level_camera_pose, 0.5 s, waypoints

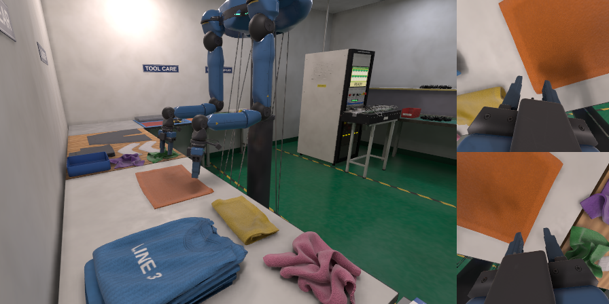R -368 393 1296, -14 99 -7, -91 -10 41, 44. L -147 392 957, -12 99 -10, -1 10 99, 44. Base. Camera 1278, 0 29 96, 100 1 0
R408598574486599493409490541044 L463598489488599490499510599044 B500500500

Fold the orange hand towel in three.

R399605566500600500445500584044 L450605483500600500445500584044
